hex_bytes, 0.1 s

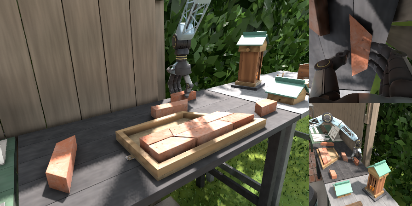R 141 311 1077, 1 100 0, -58 1 82, 54, tips 0 -42 176, 30 35 179, 0 36 178, -30 36 179. Base. Camera 363, -1 33 95, 100 4 0

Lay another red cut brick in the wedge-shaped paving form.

800800800800800800B0B80081F7FA8007F18038007EE7FB8007F27FC800800800
